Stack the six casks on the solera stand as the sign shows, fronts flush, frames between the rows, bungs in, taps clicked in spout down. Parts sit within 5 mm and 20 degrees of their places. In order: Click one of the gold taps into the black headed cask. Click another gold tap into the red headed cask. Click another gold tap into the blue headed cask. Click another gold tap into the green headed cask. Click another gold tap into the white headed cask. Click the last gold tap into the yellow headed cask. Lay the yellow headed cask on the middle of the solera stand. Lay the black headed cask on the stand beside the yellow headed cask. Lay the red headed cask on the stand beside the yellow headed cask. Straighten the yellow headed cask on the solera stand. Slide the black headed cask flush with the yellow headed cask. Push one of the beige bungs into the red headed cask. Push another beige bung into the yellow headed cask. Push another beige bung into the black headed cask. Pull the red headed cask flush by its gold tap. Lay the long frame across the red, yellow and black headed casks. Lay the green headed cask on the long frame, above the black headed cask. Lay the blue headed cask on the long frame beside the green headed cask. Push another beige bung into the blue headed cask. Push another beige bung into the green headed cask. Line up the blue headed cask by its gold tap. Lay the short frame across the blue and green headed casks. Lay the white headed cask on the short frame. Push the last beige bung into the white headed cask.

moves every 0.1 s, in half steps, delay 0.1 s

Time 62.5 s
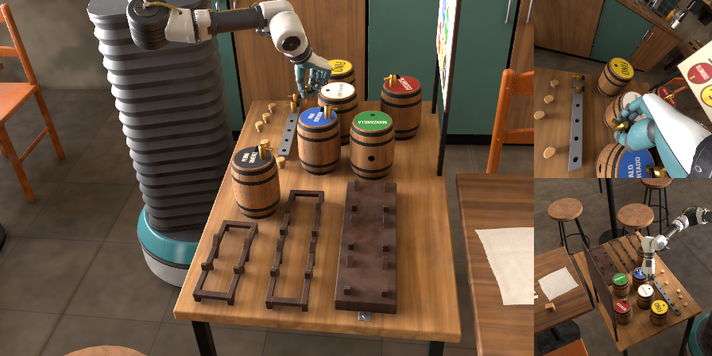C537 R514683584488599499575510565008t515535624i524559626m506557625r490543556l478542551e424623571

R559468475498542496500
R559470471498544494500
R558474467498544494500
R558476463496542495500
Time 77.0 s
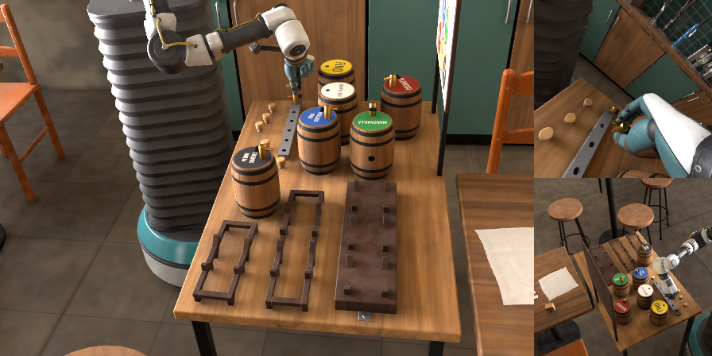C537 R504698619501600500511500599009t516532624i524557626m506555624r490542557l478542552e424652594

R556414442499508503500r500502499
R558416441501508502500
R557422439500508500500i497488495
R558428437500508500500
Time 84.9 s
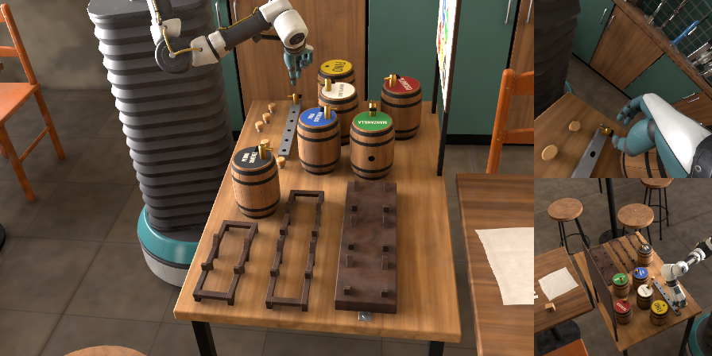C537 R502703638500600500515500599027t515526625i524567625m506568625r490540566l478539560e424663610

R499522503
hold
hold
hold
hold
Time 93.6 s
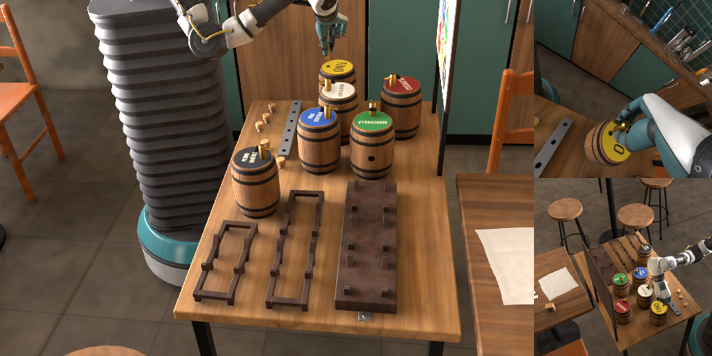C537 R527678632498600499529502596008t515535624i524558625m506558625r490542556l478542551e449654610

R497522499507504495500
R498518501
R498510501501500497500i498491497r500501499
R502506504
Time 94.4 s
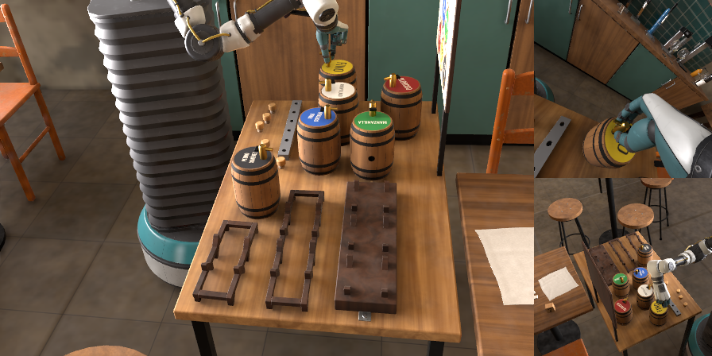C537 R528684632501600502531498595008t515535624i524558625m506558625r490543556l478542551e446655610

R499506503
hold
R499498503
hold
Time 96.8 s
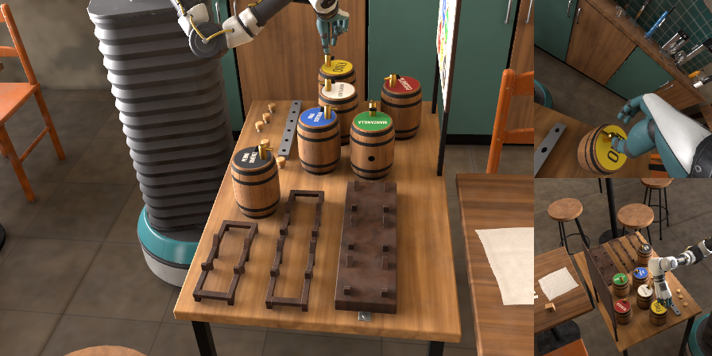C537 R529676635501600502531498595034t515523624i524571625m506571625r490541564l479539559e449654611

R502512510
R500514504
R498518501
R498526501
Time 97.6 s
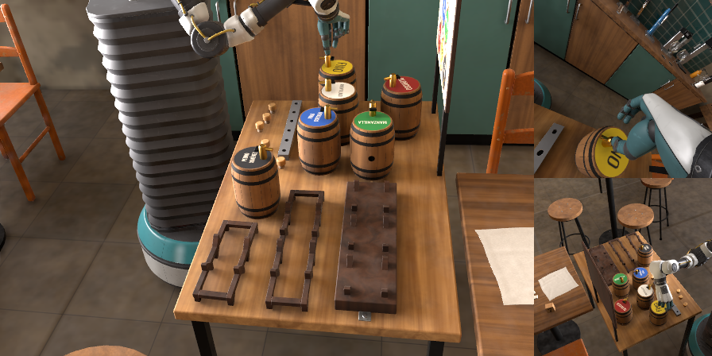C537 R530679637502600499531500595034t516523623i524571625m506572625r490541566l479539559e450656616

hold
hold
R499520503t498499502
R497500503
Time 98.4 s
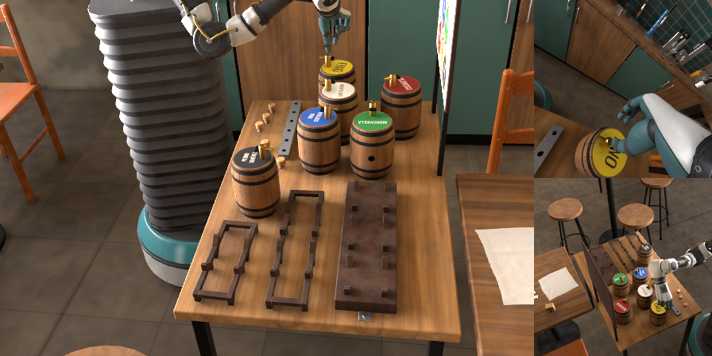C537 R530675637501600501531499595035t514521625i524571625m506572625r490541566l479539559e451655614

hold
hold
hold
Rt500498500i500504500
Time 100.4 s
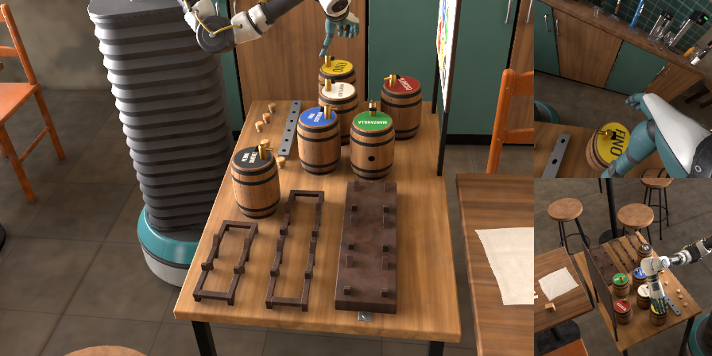C537 R532675630479597514551499586096t515472614i521615619m504617619r488616616l472611598e456649610

R502510488505512513500t500503501
R500524496t500504502
R498528501t500504502i500498501m500499501
Rt500509504i500495502m500497501
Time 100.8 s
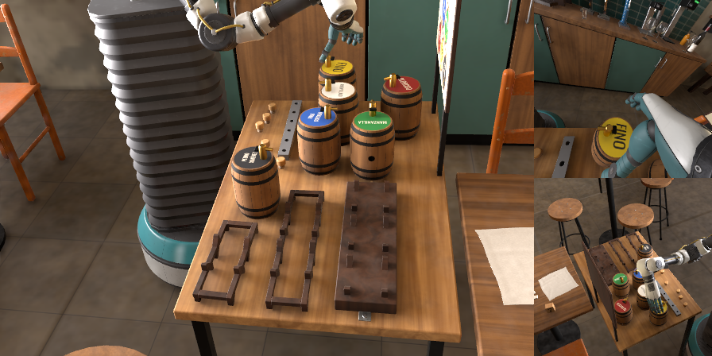C537 R532679629474595517555500583096t515477617i521615619m504616619r488616616l472610598e457648609

Rt500501501i500501500m500500501
Ri500502499m500501500
hold
R498500501
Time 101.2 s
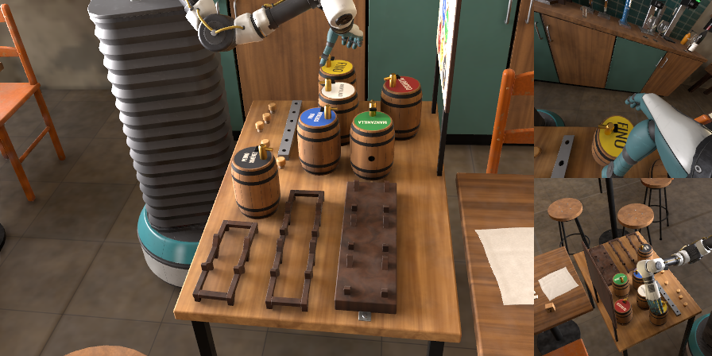C537 R532680629475595517555500583096t515479618i521615619m504616620r488616616l472610598e456649610

R498520501
R496540502
R496554502
R498556501
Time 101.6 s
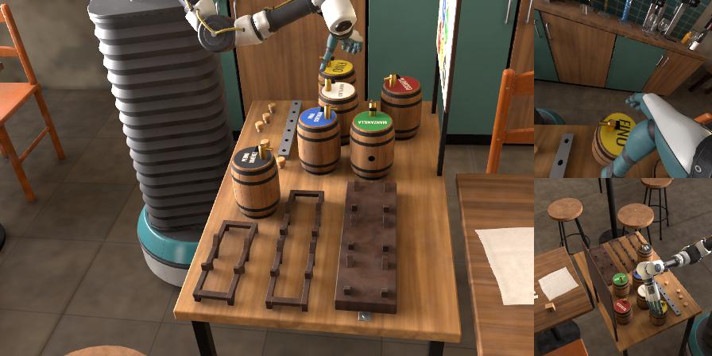C537 R532685629474595517555500583096t515479618i521615619m504616620r488616616l472610598e456650611

R498556501
R497554503
R496540502
R496524502
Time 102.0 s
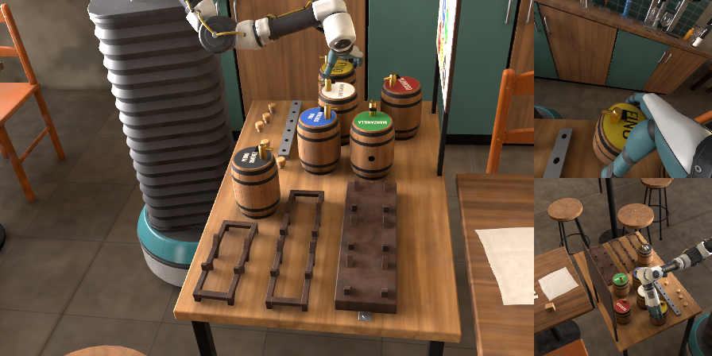C537 R532697629474595517555500583096t515479618i521615619m504616620r488616616l472610598e456652614

hold
R498500501498500501500
R498498501
Rt500507503i500499500m500494503r500494503l500491506
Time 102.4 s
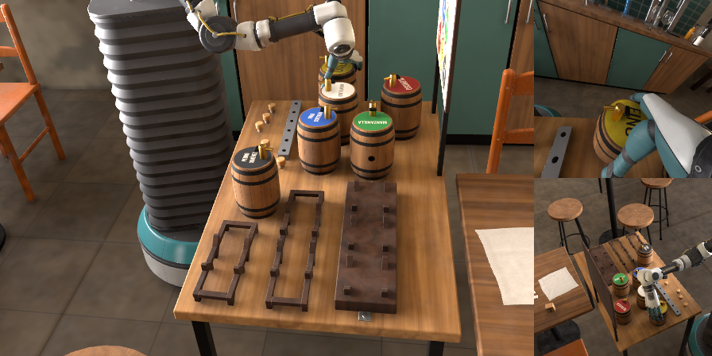C537 R532699629474595517555500583096t515479618i521616618m504616620r488616616l472610598e456652615

Ri500499500
Rt500506503i499500500m500494503r500495503
Ri500501500m499500500r500496503l500496502
Rt500502502r500496502l500496502
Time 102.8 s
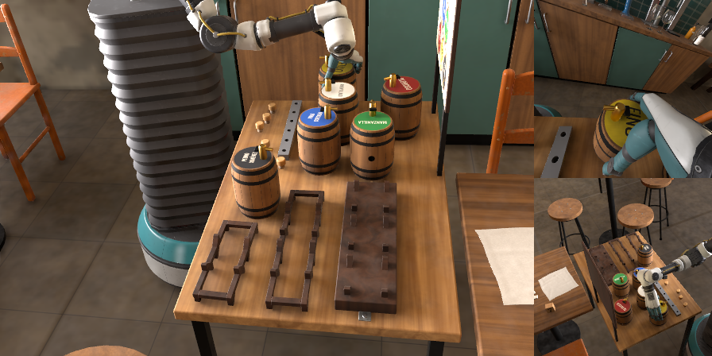C537 R532699629474595517555500583096t515485621i521617618m504612623r488610620l472601604e456652615

Rt500508502i500495502m500496501r500498501l500505497
Rt501531504i499483506m500489502r500497501l499508495
Rt502555499i499472507m500482502r500494501
Rt502559495i499471506m500479502r500492502
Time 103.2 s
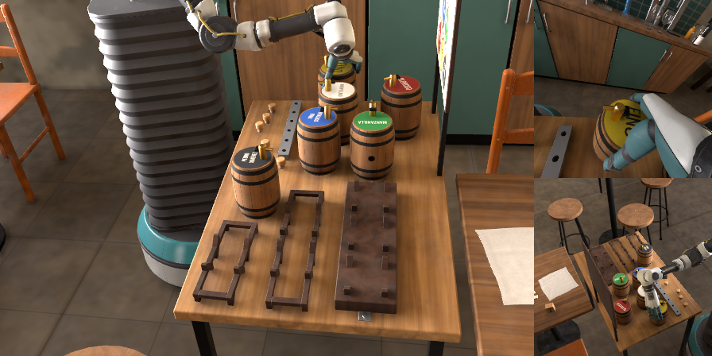C537 R532699628474595517555500583096t516491623i521612619m504611623r488608621l472603603e456652615

Rt502558494i499471505m501478502r500489503l500502499
Ri499473505r501490502
Rr501490502
Rt500558493r501496501l500499500
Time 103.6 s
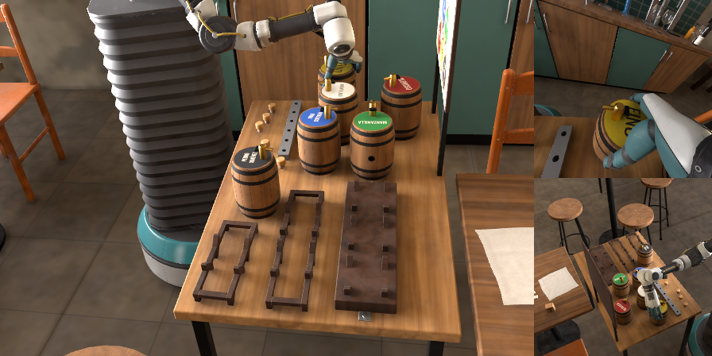C537 R532699628474595517555500583096t517492623i521610620m503610623r487607621l472605602e456652615

R500492504r501499501
R499472503r501490502l500498501
R499446503t499557493m501477502r501487503l500501500
R501422502
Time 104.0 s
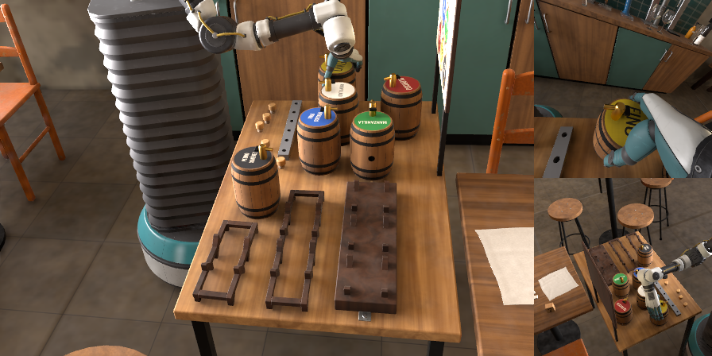C537 R532696629474595516555501583096t517494624i521612619m503612623r487609621l472604603e455652614

R502412504500498496500
R504424505500498485500t499554493m502475502r503486503l500499501
R509440505500496474500
R512450504499496466500
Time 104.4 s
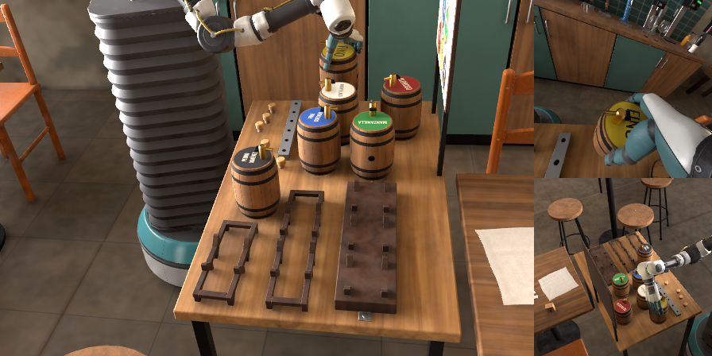C537 R533683629480597516554498584096t516496624i521610620m503611623r487609621l472604603e455650611

R514444498496494460500
R513442495494494459500
R513444490494494459500
R512446486494496459500
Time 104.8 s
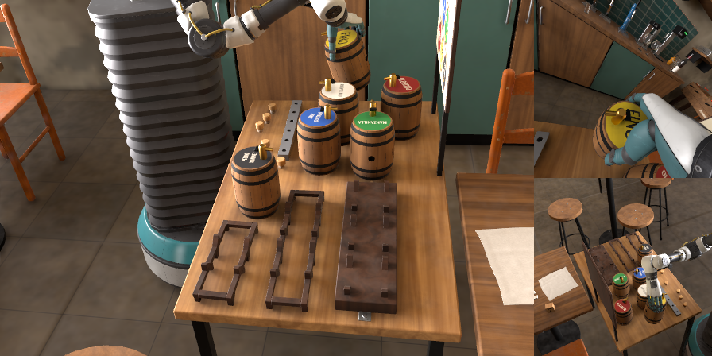C537 R537674628504599513549487586096t516496624i522610620m503611623r487609621l472603603e450650605

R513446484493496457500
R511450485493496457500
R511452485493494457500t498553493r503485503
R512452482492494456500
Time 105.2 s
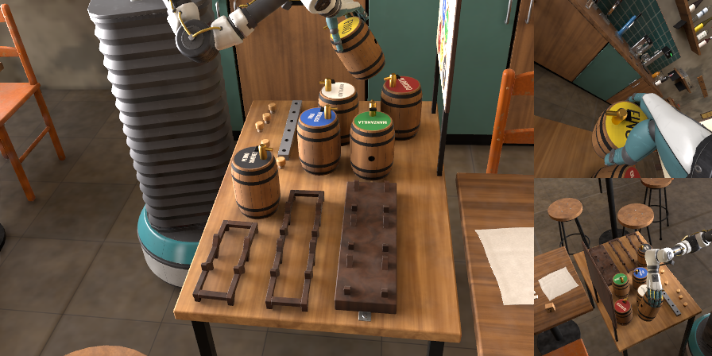C537 R541665624533594509541477588096t516496624i522610620m504611623r487608621l472603603e442647595

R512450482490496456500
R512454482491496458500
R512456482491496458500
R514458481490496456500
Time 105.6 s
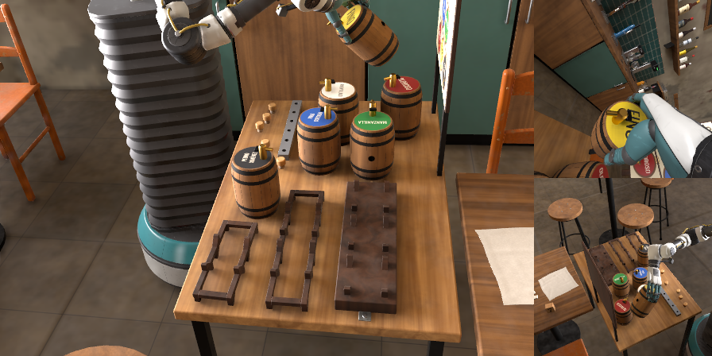C537 R545657621555583506532473591096t516496624i522610620m504611623r487608621l472603603e437643588

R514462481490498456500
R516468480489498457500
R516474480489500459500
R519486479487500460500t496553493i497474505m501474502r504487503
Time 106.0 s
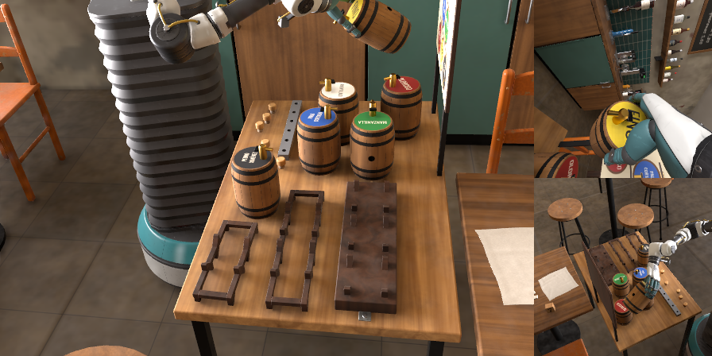C537 R549651616576566502522471593096t517496624i522610620m504611623r487608621l472603603e431638582

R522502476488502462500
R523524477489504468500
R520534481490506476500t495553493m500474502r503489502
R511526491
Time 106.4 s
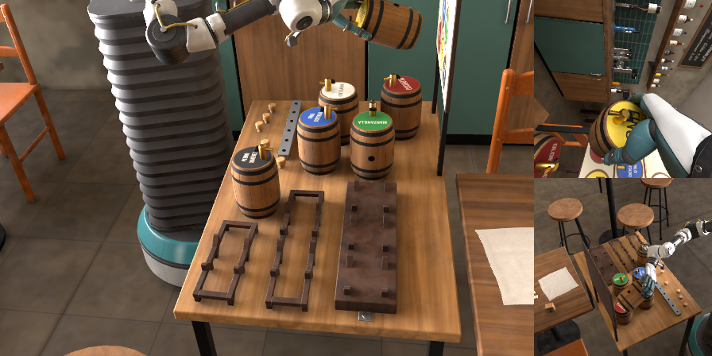C537 R554653611588547497518474595096t517496624i522610620m505611623r488608621l472603603e429638582

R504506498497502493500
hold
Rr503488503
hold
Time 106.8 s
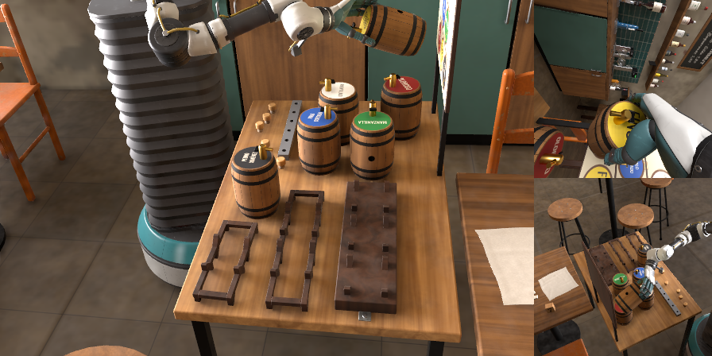C537 R555655610590544495518475595096t517496624i522610620m504611624r488608621l472603603e429641584

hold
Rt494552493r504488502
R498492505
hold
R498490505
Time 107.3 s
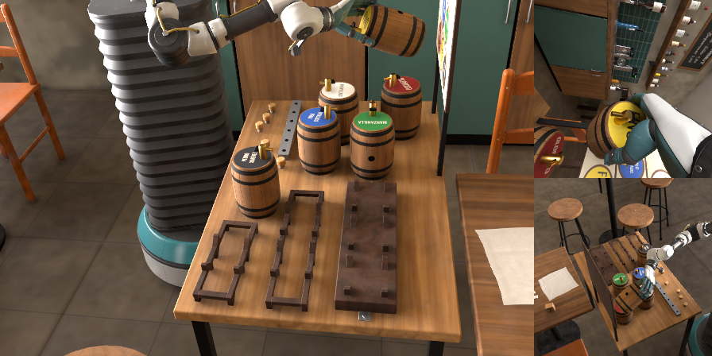C537 R555655610590544495518475595096t516496624i522610620m504611624r489608621l472603603e429641584

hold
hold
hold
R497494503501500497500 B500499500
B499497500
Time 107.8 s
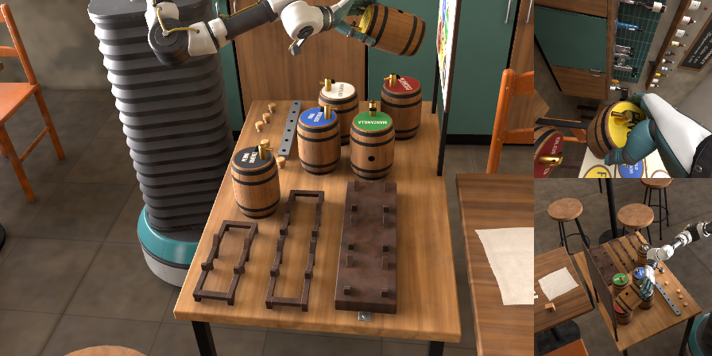C537 R555655610590544495518475595096t516496624i522610620m505611624r489608621l472603603e429641584

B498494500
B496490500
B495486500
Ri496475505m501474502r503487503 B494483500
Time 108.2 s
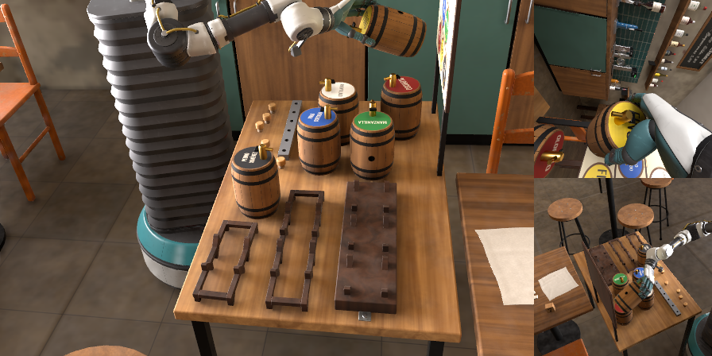C537 R555655607590544495518474595096t516496624i522610620m505611624r489608621l472603603e428641580

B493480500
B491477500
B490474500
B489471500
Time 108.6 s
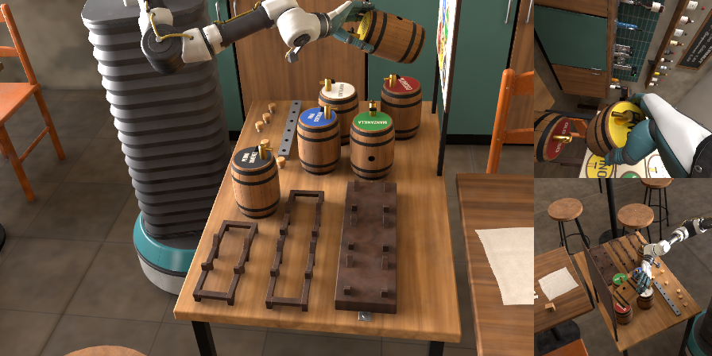C537 R553655599590544495518474595096t516496624i522610620m505611624r489608622l472603603e426641573

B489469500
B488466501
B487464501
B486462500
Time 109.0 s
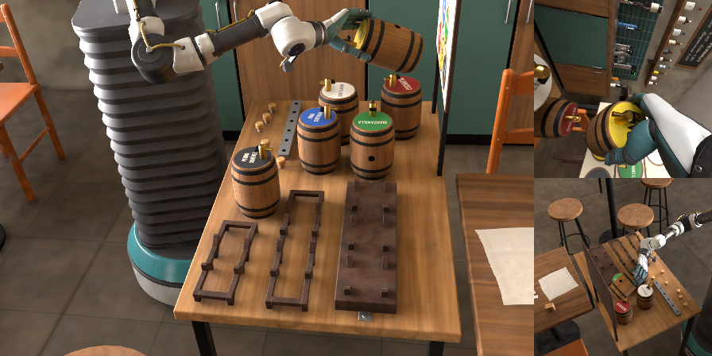C537 R549655586590544495518474595096t516496624i522610620m505611624r489608622l472603603e423641560

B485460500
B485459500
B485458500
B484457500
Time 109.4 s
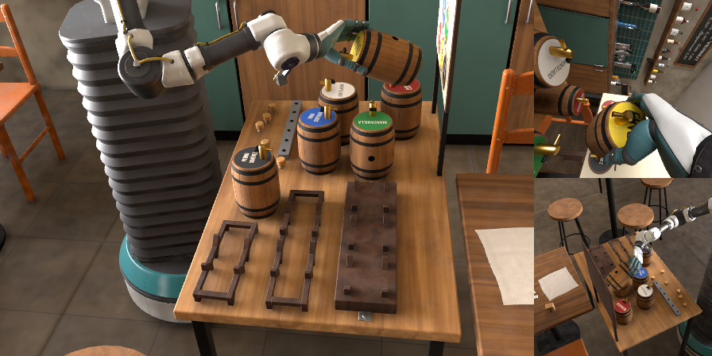C537 R544655569590544495518474595096t516496624i522610620m505611624r489608622l472603603e418641543

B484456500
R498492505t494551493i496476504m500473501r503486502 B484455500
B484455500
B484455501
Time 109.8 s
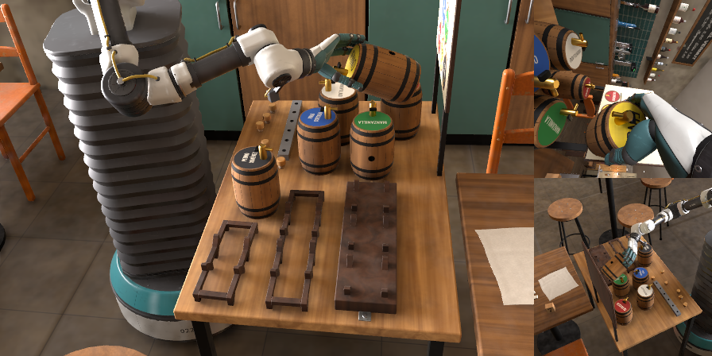C537 R539655548590544495518474595096t516496624i522610620m505611624r489608622l472603603e412641519

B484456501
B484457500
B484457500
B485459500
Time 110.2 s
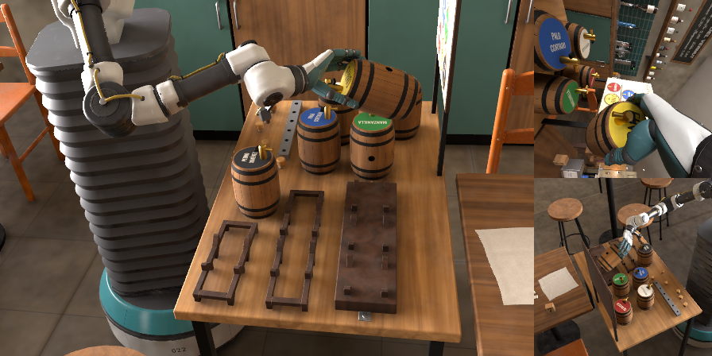C537 R534655529590544495518474595096t516496624i522610620m504611624r489608621l472603603e407641501

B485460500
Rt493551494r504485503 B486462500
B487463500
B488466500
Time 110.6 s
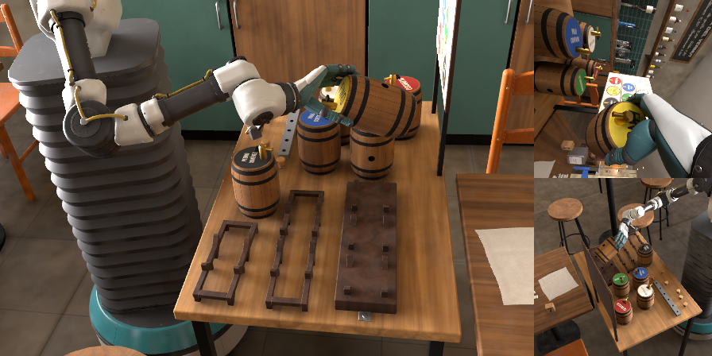C537 R530655514590544495518474595096t516496624i522610620m504611624r489608621l472603603e404641488

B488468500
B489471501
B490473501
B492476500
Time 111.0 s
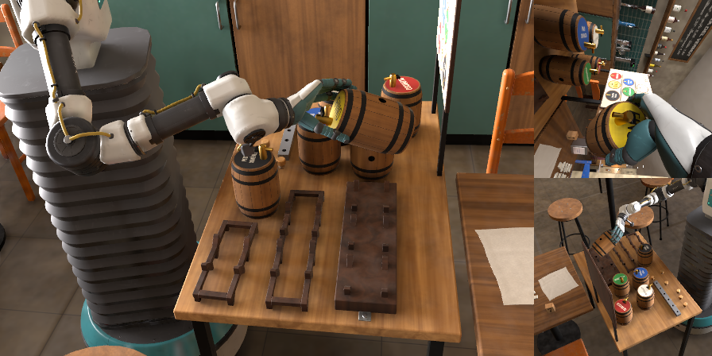C537 R526655500590544495518474595096t515495624i522610620m504611624r489608621l472603603e400642474

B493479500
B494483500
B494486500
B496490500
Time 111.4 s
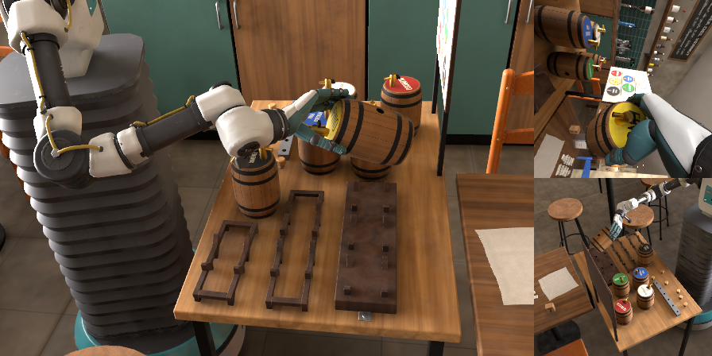C537 R524655491590544495517474595096t515495624i522610620m504611624r489608621l472603603e398642465

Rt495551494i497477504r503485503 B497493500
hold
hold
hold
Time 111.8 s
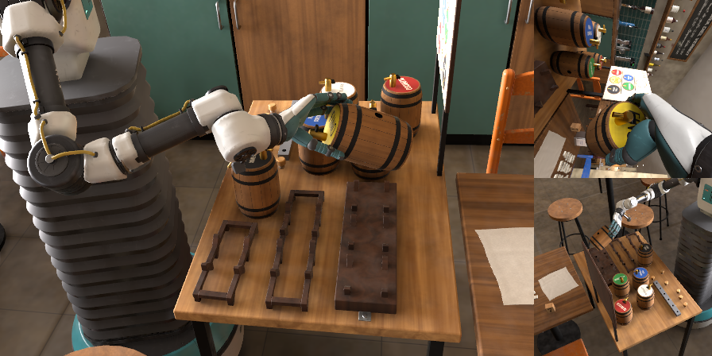C537 R523655488590543495517474595096t515496624i522610620m504611624r489608621l472603603e397642462

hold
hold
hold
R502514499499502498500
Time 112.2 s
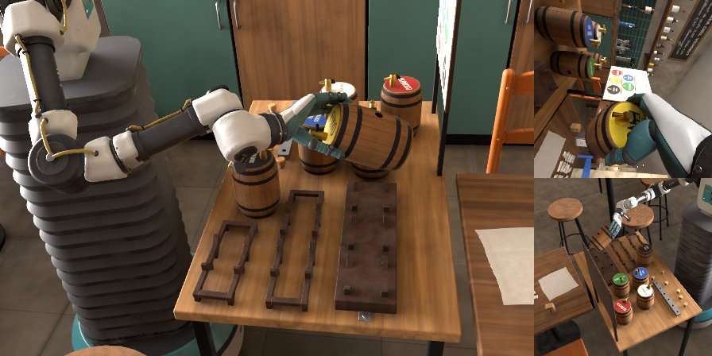C537 R523655488590544495517474595096t515496624i522610620m504611624r489608621l472603603e397641462

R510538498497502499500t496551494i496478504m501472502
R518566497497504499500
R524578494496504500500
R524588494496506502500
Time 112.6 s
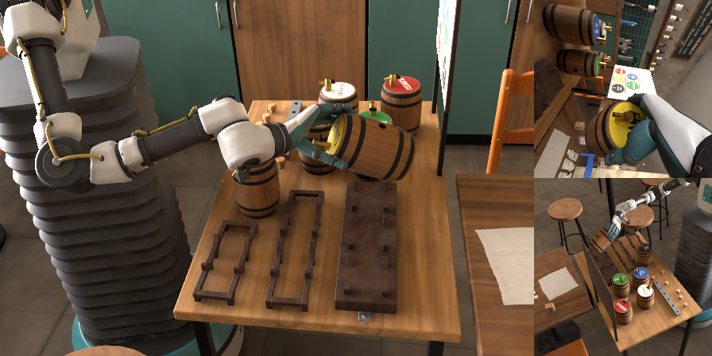C537 R525662487590544494519475595096t515496624i522610620m505611624r489608622l472603603e399646466

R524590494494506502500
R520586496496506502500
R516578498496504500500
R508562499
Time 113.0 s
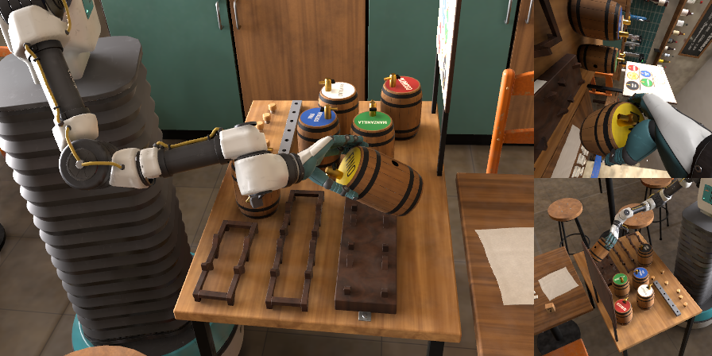C537 R531683485588545489523479595096t515495624i521610620m505610624r489607622l472603603e406653478

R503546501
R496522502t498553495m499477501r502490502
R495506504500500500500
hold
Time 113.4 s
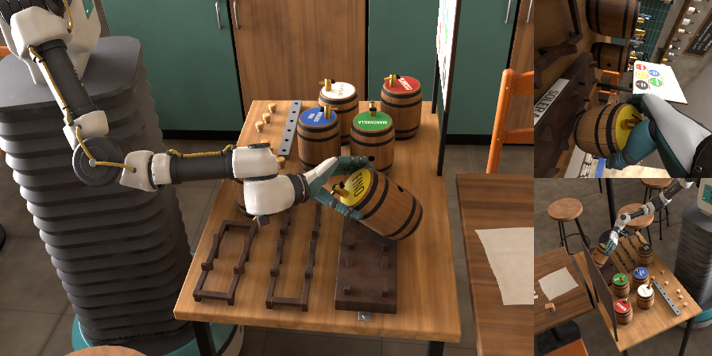C537 R532692484589545487524480595096t513493623i520607621m505607625r489604623l472603603e408654480

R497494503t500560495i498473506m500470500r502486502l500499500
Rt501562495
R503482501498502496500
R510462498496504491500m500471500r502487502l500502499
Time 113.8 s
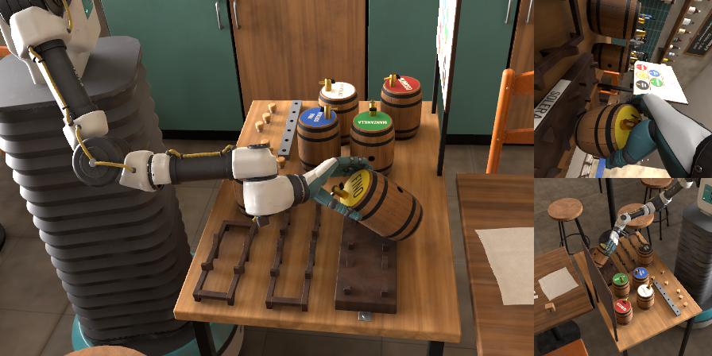C537 R532692485588545487524480595096t513493624i520607622m504607625r489604623l472602603e408654480

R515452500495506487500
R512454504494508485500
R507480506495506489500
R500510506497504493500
